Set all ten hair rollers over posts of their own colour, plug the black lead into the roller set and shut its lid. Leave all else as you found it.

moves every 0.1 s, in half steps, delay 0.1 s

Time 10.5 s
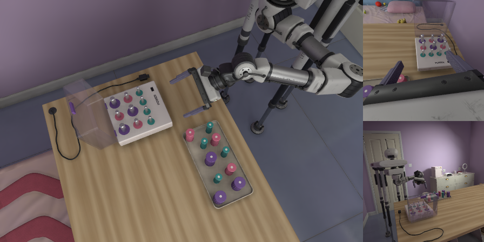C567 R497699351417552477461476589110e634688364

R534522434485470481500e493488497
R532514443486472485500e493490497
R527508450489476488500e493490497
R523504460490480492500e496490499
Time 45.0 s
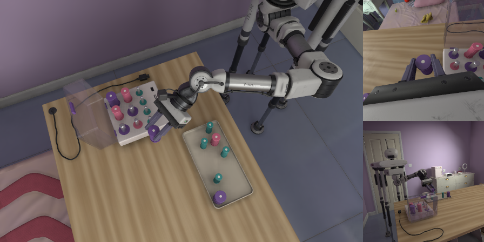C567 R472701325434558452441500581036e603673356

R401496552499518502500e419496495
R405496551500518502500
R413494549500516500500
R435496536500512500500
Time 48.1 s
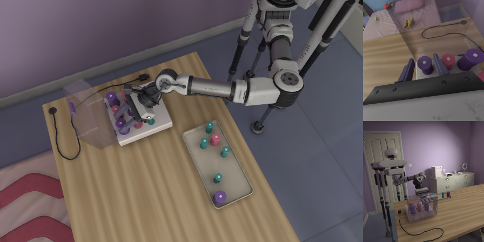C567 R446714339426557464456500590047e580680353

R601488503501490498500
R611508500503488495500
R611514500503488495500
R611516500503488495500e597492518
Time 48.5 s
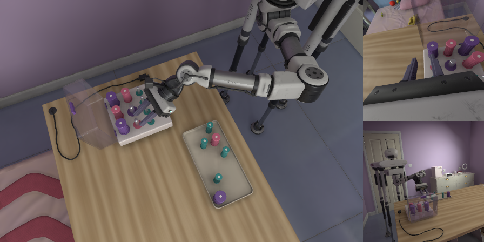C567 R466709339430559460451500587032e597676354

R612516502503488495500
R613516502503488495500
R613518500503488495500
R613520500503488497500
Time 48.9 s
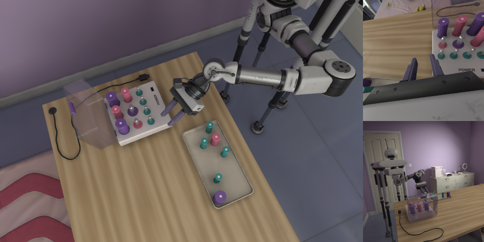C567 R489712340435561455443500582032e617675359

R612520502503488497500e594504550
R607522501505486495500e591500553
R601522501503486495500e581502555
R576520501503490495500
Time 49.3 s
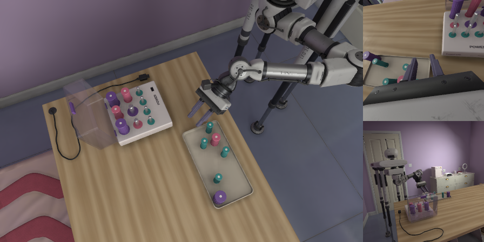C567 R512715341440564451436499577032e637676369

R548516501501494498500
R523508501501496498500
R508504500
hold
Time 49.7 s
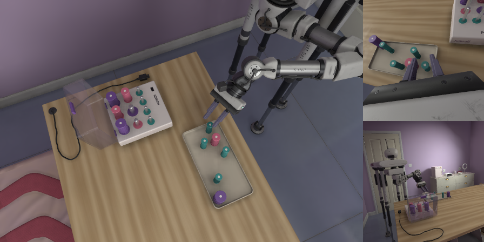C567 R523719341444565449432500573032e646678376

hold
R499510496
R499522494
R499538496
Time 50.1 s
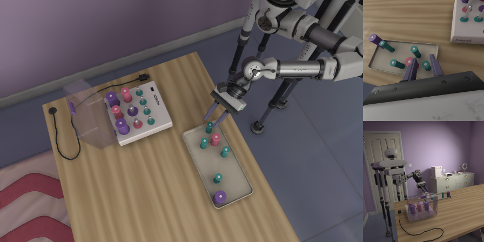C567 R524720340445566449432500573032e646678375

R500546498
R500542500
R500532500
R500518500
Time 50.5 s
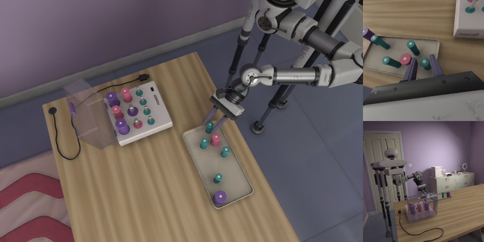C567 R523728340445566449432500573032e646684374

R500510500
hold
hold
R500500500500500500468
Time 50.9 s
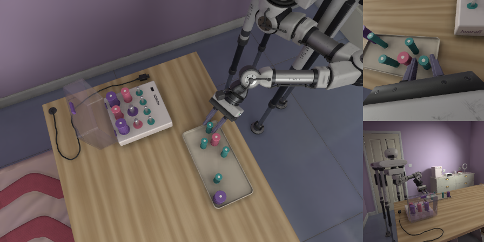C567 R523730340445566449432500573032e646686374

hold
hold
hold
hold
hold
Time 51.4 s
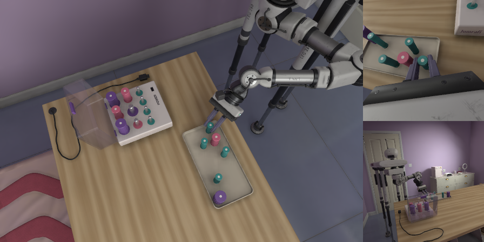C567 R523731340445566449432500573022e646686373

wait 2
R500486500
R500466500e501470506
R500438500e503448512
R497416503
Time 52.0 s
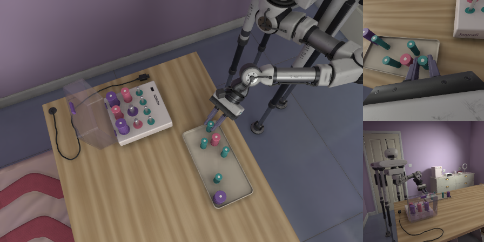C567 R524726340445566449432500573022e646683374

R480408511
R460414522
R435436538500504500500
R417458548500508500500e423456463
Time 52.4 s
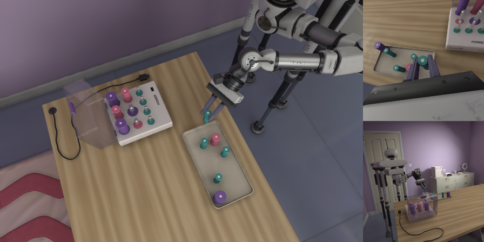C567 R518708343445566449432500573022e642671374

R408476553498510500500e408484450
R406486553499510502500e403508445
R406494555500510502500e401502454
R406496555500510500500e397490465
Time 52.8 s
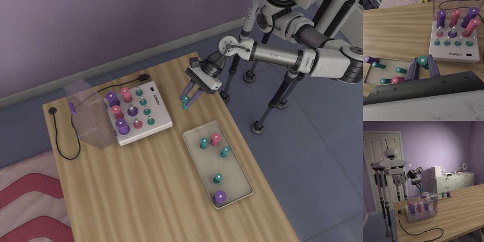C567 R499703354441566453437500578022e624667364

R406494555498510500500e395488473
R406494555500510502500e390514470
R406494555500510502500e390518477
R406494555500510500500
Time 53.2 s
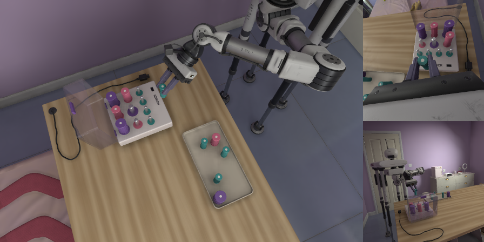C567 R479702365438566457443499582022e602666357

R410496552500510500500
R415494549500508500500
R437496538500506502500
R460496524499504502500
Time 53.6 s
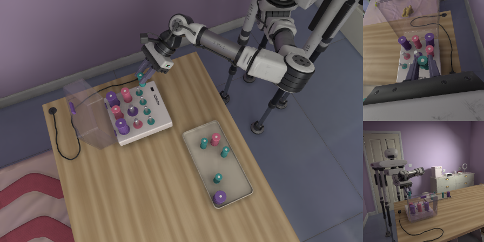C567 R460701376436566461448500585022e580666357

R482498510
R493500504500502500500
hold
hold
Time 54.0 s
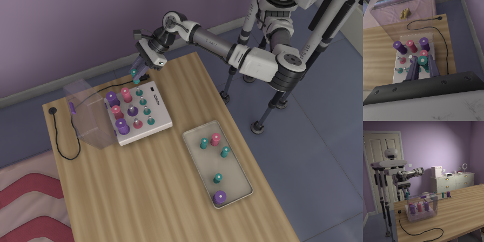C567 R457701378435566462449500586022e574666357

hold
R501514498
R501528496
R501540494
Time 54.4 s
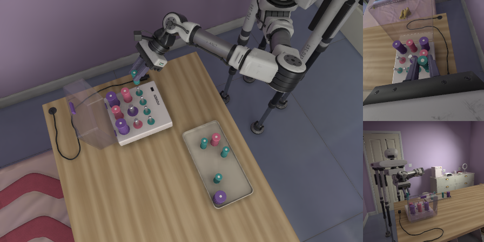C567 R457703378435566462450500586022e574666357

R499546494
R500552498
R498556500
R499552502
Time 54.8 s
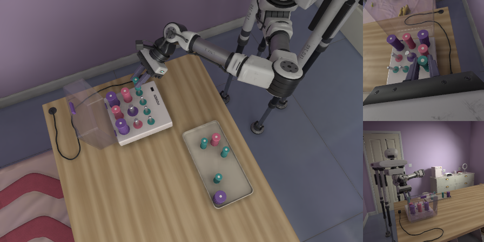C567 R457713377435565462450500586022e574671356

R499540502
R500526502
R500512502500500500511
R500504502
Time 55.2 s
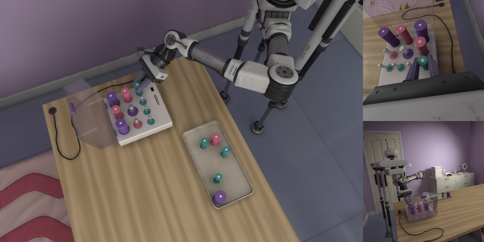C567 R456721377435566462449500586022e573676355

hold
hold
hold
R500500500
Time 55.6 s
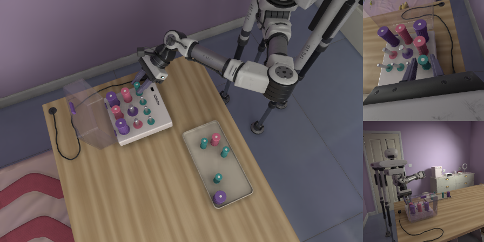C567 R457721377435566462449500586033e573676354

hold
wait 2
R500486500
R504470499500500500506
R520450491e528468504
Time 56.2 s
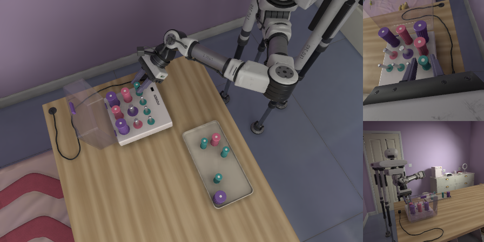C567 R457719377435566462449500586033e573676355

R539442481500498500500e550464503
R563458462500494500500e574478499
R580482448500490500500e590496497
R588500438499486502500e598506499
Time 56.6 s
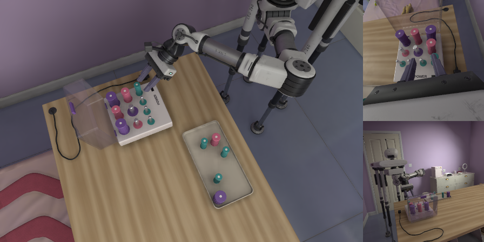C567 R466710372436565460447500585039e582670355

R588508438499484502500e597510504
R588512438498484500500e596512508
R588512438498486500500e598514514
R590510438498486500500e599516520
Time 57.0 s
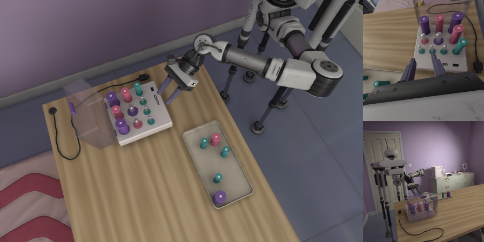C567 R485711359440564452438500579039e603672356

R590510438499484502500e597518526
R588510438499484502500e594518531
R589510440500486500500
R589512440500486500500
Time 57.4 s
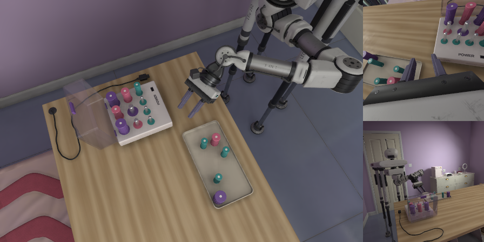C567 R504713346444562446430500572039e623676361

R589514440498486500500
R585518441498486500500e574522544
R579518444498486500500e566518544
R560516459499488502500e547516534
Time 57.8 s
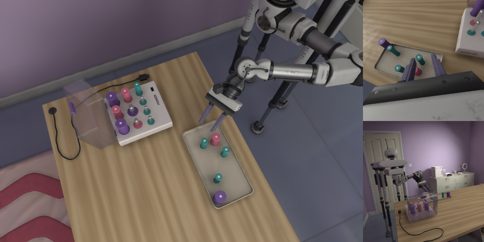C567 R522716334449562440424500564039e641681370

R537512475500492502500
R518506488500496500500
hold
hold
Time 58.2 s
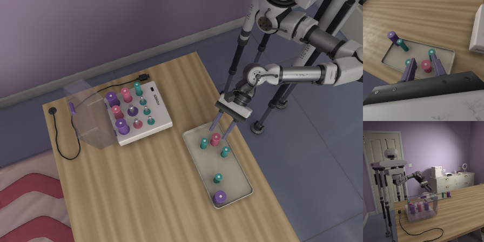C567 R529718329452561437420500561039e647683375

R500500500
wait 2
R495508497
R490520494
R490536494
R495548495
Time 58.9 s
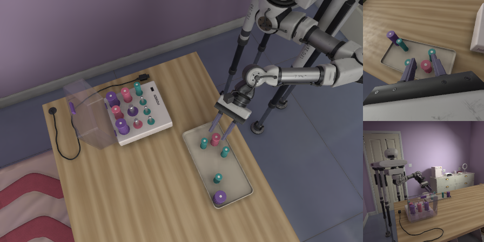C567 R529720329452561437420500561039e647684374

R498544499
R500532500
R500518500
R500510500
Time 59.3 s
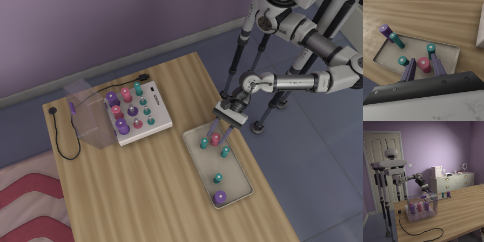C567 R528728328452561437420500561039e646691373

hold
hold
R500500500500500500461
hold
hold
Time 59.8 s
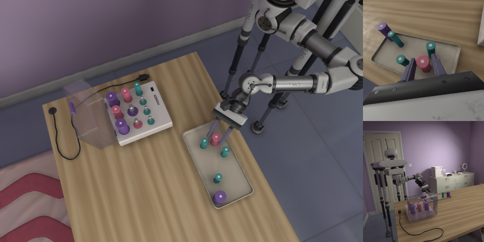C567 R528730328452561437420500561039e646692373

hold
hold
hold
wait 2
R500484500
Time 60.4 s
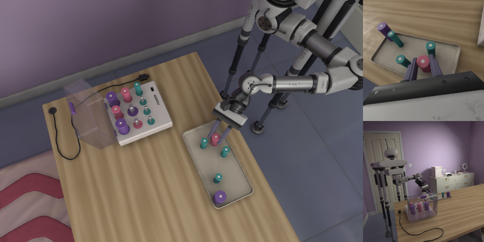C567 R528730328452561437420500561029e646692373

R500462500e499470502
R500430500e499446506
R494408501e493434506
R469404507500502500500e471436490
